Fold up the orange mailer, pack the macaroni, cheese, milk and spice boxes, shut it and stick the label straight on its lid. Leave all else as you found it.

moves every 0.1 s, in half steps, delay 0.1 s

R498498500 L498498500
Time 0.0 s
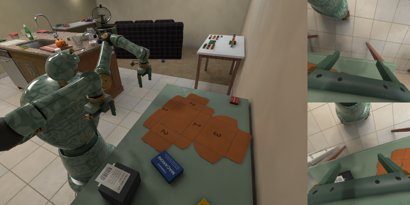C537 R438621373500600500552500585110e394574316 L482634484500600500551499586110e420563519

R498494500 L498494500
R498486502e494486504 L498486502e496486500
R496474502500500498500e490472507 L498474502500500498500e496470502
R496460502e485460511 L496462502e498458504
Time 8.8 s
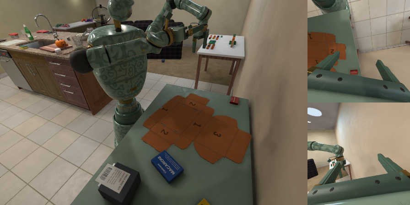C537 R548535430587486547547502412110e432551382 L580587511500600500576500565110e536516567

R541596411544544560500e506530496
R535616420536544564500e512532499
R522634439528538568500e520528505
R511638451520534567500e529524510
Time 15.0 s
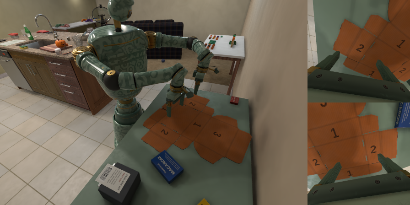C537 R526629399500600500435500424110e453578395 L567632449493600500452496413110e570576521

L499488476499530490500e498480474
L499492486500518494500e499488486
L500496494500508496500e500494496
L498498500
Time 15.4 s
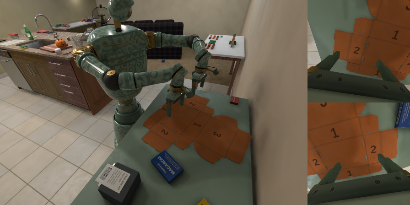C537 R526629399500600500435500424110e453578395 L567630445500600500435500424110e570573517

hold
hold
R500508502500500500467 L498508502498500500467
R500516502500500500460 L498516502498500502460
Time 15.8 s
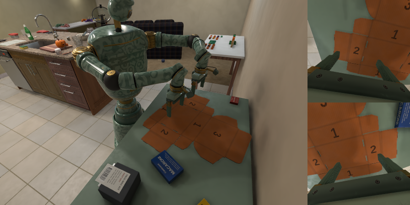C537 R526630399500600500435500424108e453579395 L567631445500600500435500424093e570573517

R500520502500500502460 L498520502500500502460
R500520502500500500460 L498522502500500500460
R500522504500500500460 L496524502500500500460
R500528502500500500461 L496530502500498500470
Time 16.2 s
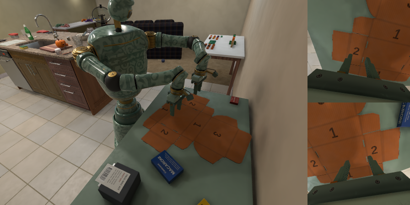C537 R526635400500600500435500424028e454581396 L566636445499600500435500424013e570576518

R502550502 L498550502
R500572500 L498574502
R498586502 L498586500
R498586502 L498586498
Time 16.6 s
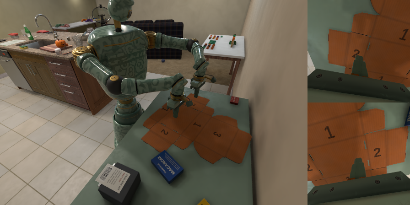C537 R526646400499600500435500424000e454590399 L566648445499600500435500424000e568584517

R500562502 L498562500
R500538500 L500538502
R498522500 L500522500
R498514500 L498516500
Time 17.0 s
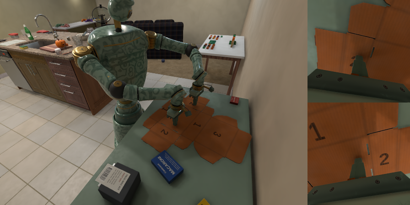C537 R526659400500600500435500424000e455595402 L566661445499600500435500424000e567589516

R498508500
L498506500
hold
hold
R490506507 L486506507
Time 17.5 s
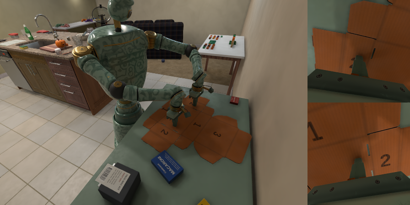C537 R526659400500600500435500424000e455595402 L566661445500600500435500424000e567589516

R479506511 L475506513
R469506516 L467506518
R469506516 L467506518
R479506511 L479506513
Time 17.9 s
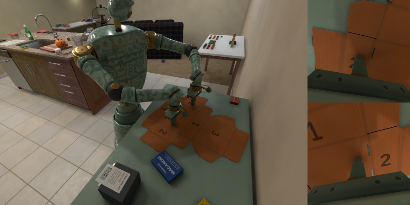C537 R522659402501600500435500424000e450596397 L561661448501600500435500424000e567589518

hold
R494506502500498502500
R496506500 L496506502
hold
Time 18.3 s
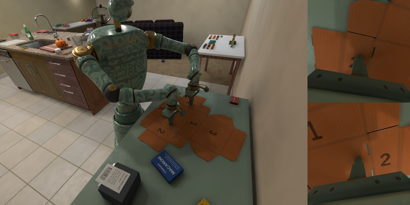C537 R521659403501600500435500424000e449597397 L560661448500600499435500424000e567589519

hold
R498460500 L496460502
R498414498e499446480 L498414504
R500388492 L506388502
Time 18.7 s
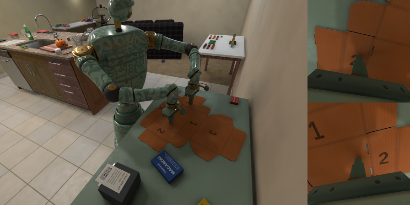C537 R521651402500600500435500424000e449592394 L560653448500600500435500424000e569585520

R497396482 L516396501498500498500
R495430448498500496500 L554430497496500494500
R493464410494500494500 L592464493493498490500
R492486390494500492500 L608486490491500488500
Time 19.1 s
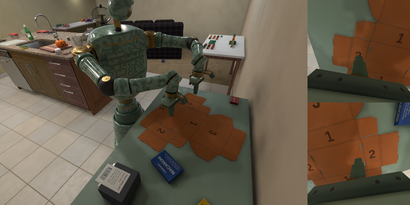C537 R520635388503600497435500424000e446583390 L574637447505600496436500423000e570578522

R491494388494500492500 L606500490489500489500
R489498388494500492500 L582534493491500490500
R492506394492500492500 L552572493e495528490
R493538420494500492500 L522596493498500496500e493538484
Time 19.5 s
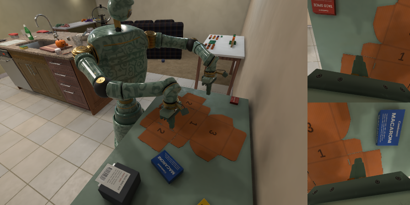C537 R518636366509599493435500424000e443583388 L589647446509599491435499424000e569582521

R497574450496500494500 L506598496
R501596480 L498566500
R502600498 L496526500
R500574504 L498512500
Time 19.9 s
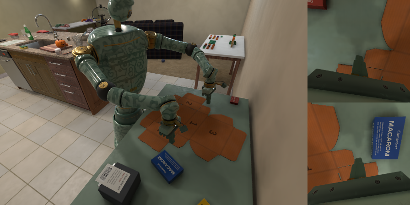C537 R518655361510599492435500424000e445591391 L589658445510599491435500424000e568588520

R500544504 L498520500
R500524502 L498520500
R500516502 L498516500
hold
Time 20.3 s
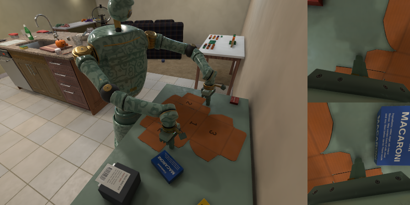C537 R518660361511599491435500424000e446594394 L589661445510599491435500424000e567590519

hold
hold
R509502512 L492502492
R517500519 L485500485
R517496517 L485496485
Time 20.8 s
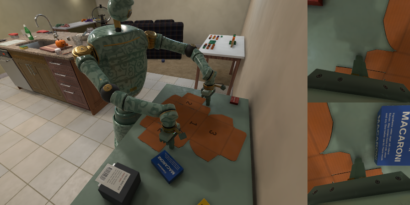C537 R520660363510599491435500424000e447594395 L588661444511599491435500424000e567590518

R506490508 L494490492
R504474508 L494476496
R507460512 L490460493
R517446521e504472492 L483446483
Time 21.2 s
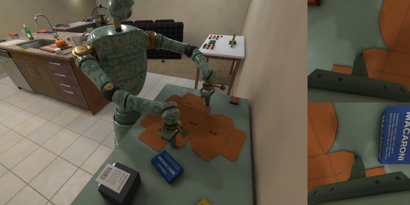C537 R520657364510599491435499424000e447592394 L587658443511599491436500424000e568588518

R519448523e508470496 L481446477
R504486506 L496486496
R483530483 L515530519
R481552479 L517552521
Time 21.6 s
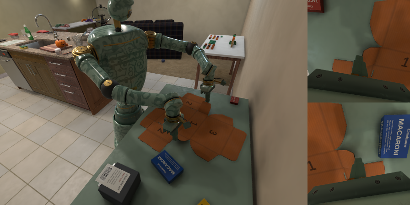C537 R521652364510599491435500424000e447590393 L587654443510599491435500424000e568587518

R489550491500500500500 L509548510498498500500
R500528504 L496530498
R507506510 L494506494
R509482510 L491480490
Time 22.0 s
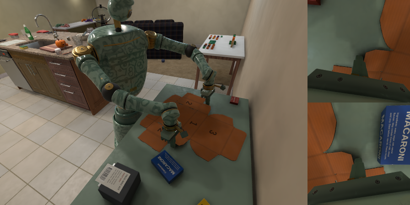C537 R520659364510599491436500424000e448593395 L587661444510599491436499423000e567590518

R511464511 L489464489
R517454521 L481456481
R526452533504500496500 L474454471496502502500
R535456544510500491500 L464456460490502509500
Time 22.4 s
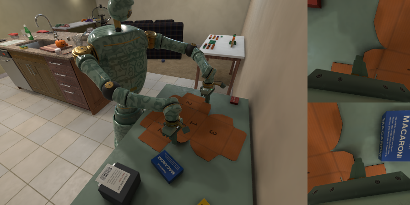C537 R523652366510599491435500424000e449590394 L585654441511599490436499423000e568586516

R543466552515500487500 L457464450485500515500
R547482557521500483500 L453480445481500517500
R545492555523500481500 L453490445479500517500
R545506557523500481500 L451506447477502519500e493516486
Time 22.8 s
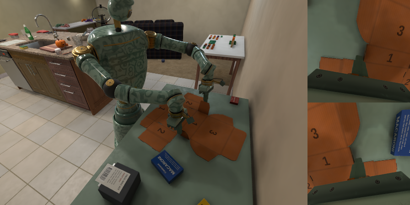C537 R533646378522597505437518425000e451590396 L575647429499597477437482424000e567587513

R545520555521500481500 L455518447477500519500
R537536546517500485500 L463536456483500513500
R526546535510500491500 L470544466488500509500
R515546521 L483544479
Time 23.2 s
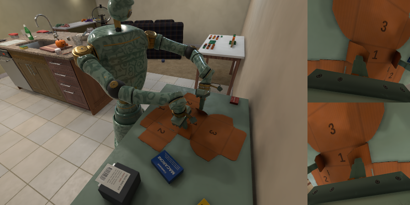C537 R541653388532593517439533428000e455594402 L567654419489593465440466428000e564593509

R509538512 L491538490
R502522504500500500500 L496522498
hold
hold
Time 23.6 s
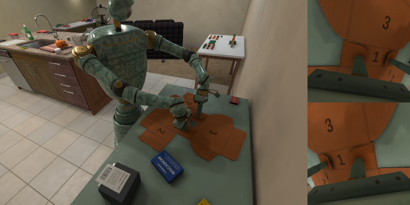C537 R542657389532593517439534428000e457595405 L566659418489593464440465428000e563596508

hold
R500462500 L500460500
R498416500e478472459 L498414504
R486394501e469464448 L495392514502500498500
